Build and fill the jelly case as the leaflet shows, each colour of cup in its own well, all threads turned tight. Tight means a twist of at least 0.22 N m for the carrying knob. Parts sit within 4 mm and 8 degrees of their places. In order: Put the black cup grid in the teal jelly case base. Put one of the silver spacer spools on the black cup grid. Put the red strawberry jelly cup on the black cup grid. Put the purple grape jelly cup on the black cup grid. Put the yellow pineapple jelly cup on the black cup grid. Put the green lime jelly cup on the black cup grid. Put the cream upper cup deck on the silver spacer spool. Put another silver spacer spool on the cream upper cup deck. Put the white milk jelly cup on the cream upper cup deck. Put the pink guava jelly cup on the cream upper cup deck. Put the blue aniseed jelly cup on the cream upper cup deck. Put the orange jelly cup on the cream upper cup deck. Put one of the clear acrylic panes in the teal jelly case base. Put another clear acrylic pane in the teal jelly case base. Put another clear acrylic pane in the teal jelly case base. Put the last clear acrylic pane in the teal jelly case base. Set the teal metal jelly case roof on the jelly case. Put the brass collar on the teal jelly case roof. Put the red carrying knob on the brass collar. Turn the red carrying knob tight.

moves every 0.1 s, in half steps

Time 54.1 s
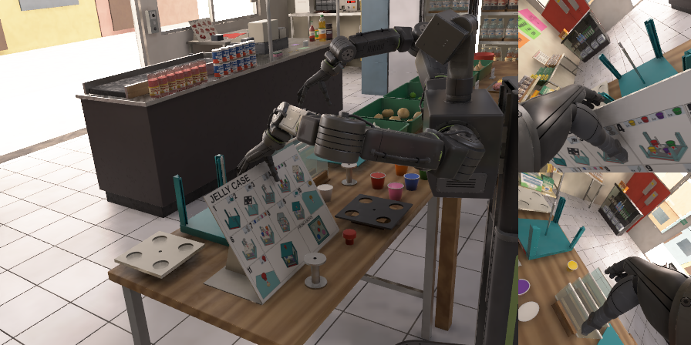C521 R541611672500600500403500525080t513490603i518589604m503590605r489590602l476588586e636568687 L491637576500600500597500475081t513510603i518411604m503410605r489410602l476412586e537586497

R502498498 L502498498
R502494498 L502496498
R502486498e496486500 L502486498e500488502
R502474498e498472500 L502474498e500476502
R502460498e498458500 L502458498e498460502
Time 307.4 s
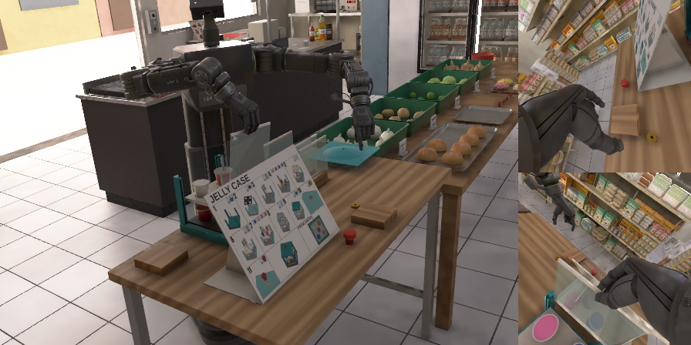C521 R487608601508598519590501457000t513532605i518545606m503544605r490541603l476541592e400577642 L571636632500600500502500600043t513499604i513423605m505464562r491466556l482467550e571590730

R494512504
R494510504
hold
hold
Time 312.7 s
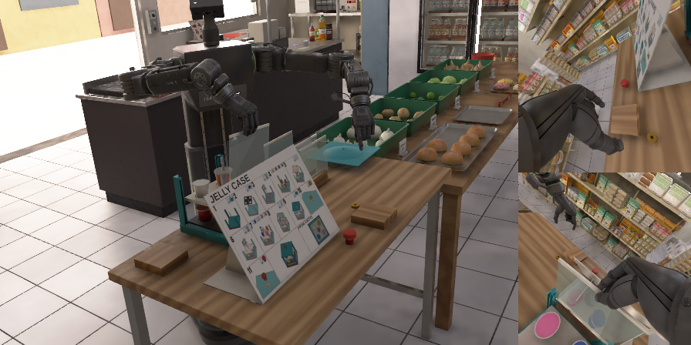C521 R486609601508598519590501457000t513532605i518545606m503544605r490541603l476541592e399577642 L571636632500600500502500600043t513499604i513423605m505464562r491466556l482467550e571590730

hold
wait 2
R494500502502500498500
R492502500502500494500
R488504497504500492500
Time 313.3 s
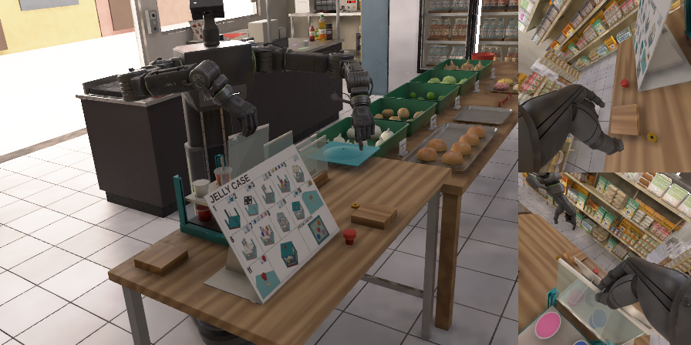C521 R485609601510597520590500457000t513532605i518545606m503544605r490540603l476541592e398578642 L571636632500600500502500600043t513499604i513423605m505464562r491466556l482467550e571590730

R488506495504500492500
R486506495504500492500
R486506495504500492500
R488506495504500492500
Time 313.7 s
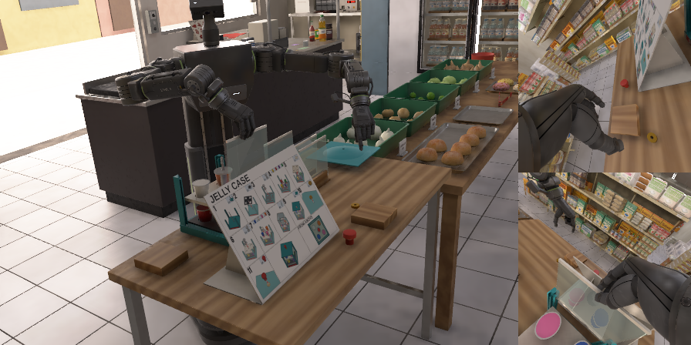C521 R483611600514596523590497457000t513532605i518545606m503544605r490540603l476541592e396580642 L571636632500600500502500600043t513499604i513423605m505464562r491466556l482467550e571590730

R490508498504500492500
R492510500
R494512502
R496510502
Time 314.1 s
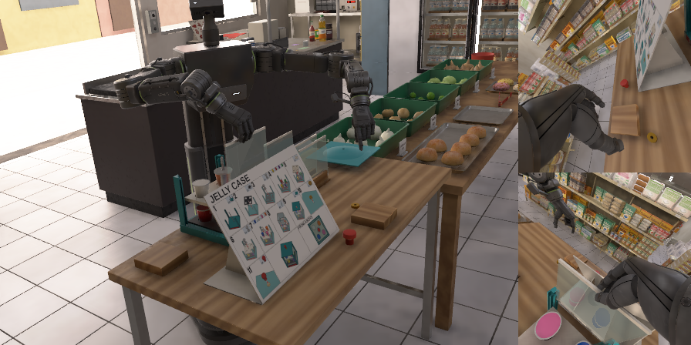C521 R482613599517595524590495457000t513532605i518545606m503544605r490540603l476541592e395582642 L571636632500600500502500600043t513499604i513423605m505464562r491466556l482467550e571590730

R498510502
R498508502
hold
hold
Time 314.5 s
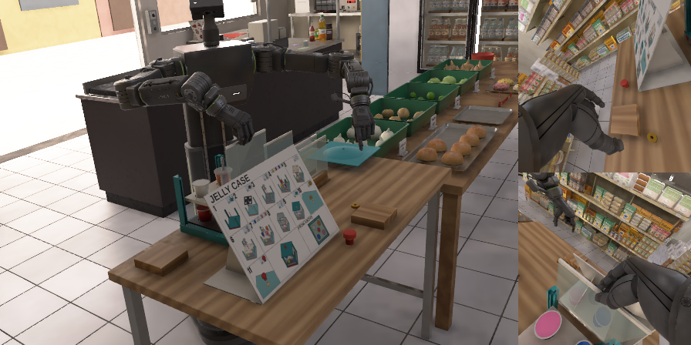C521 R482614599517596524590495457000t513532605i518545606m503544605r490540603l476541592e394583642 L571636632500600500502500600043t513499604i513423605m505464562r491466556l482467550e571590730

hold
R498514502
R498534504e500510500
R498556504
R498568502
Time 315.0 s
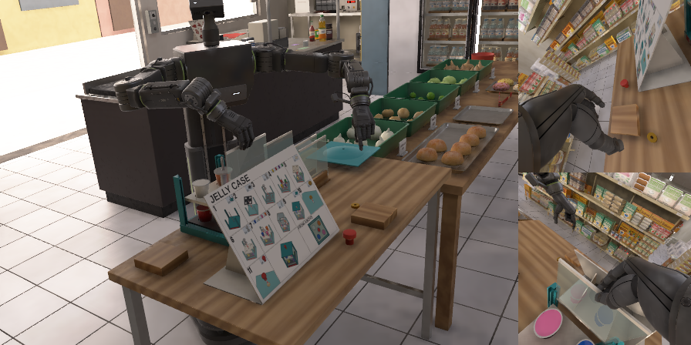C521 R482619599517595524590495457000t513532605i518545606m503544605r490540603l476541592e394585642 L571636632500600500502500600043t513499604i513423605m505464562r491466556l482467550e571590730

R498576502
R500580502
R500580504
R498576504
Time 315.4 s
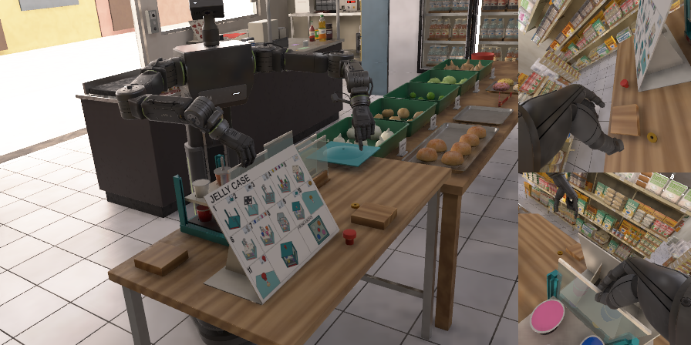C521 R482633599517595525590495457000t513532605i518545606m503544605r490540603l476541592e394592642 L571636632500600500502500600043t513499604i513423605m505464562r491466556l482467550e571590730

R498566504
R498554504
R498536502e510516500
R498522502e508508500
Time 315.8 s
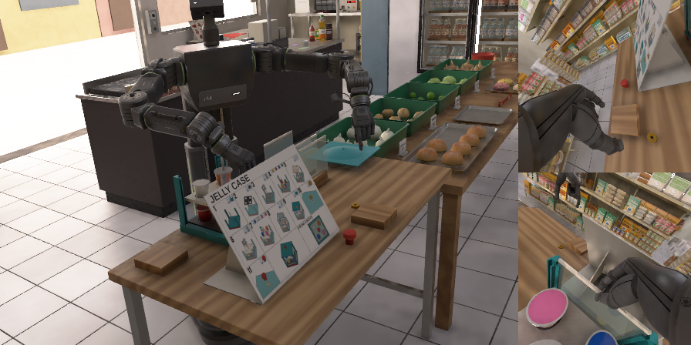C521 R482644600517595524590495457000t513532605i518545606m503544605r490540603l476541592e395597643 L571636632500600500502500600043t513499604i513423605m505464562r491466556l482467550e571590730

R498510502e508500498
Re506502500
hold
hold
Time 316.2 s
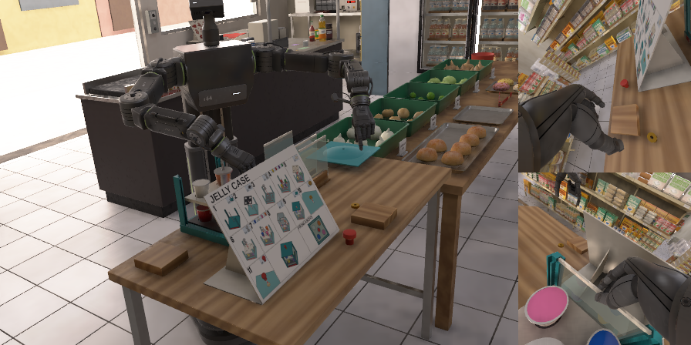C521 R482645599517596524590495457000t513532605i518545606m503544604r490540603l476541592e395597643 L571636632500600500502500600043t513499604i513423605m505464562r491466556l482467550e571590730

R500500502
hold
Rt500504499i500497499m500499500r500499499 L510498506500496500500
Rt499500500i500500501m500500501r500500501 L529496517500490500500
R498498502t500499500i500501500m500501500r500501500l500501500 L557496529500480500500
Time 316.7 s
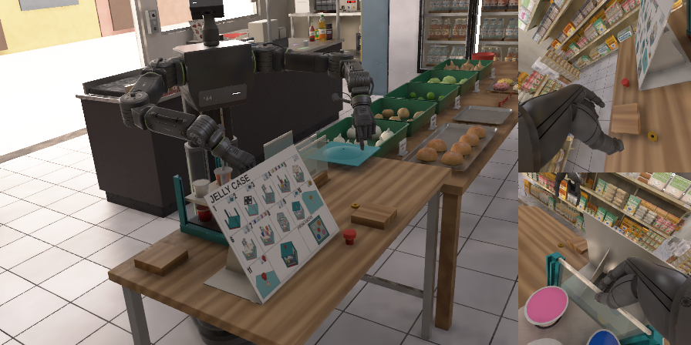C521 R482645599517596524590495457001t513531605i518546606m503544605r490541603l476541592e395597643 L572636633500600500500500600043t513499604i513423605m505464562r491466556l482467550e572590731

R498496504t500498500i500502500m500502500r500502500l500502500 L578498537500474500500
R500490504t500498500i500504500m500503500r500503500l500503500 L592498542500468500500
R500478506t500498500i500504499m500504500r500503500l500504500 L596498546500466500500
R507466516t500493500i500512499m500509500r500513500l500512500 L598498548500466498500
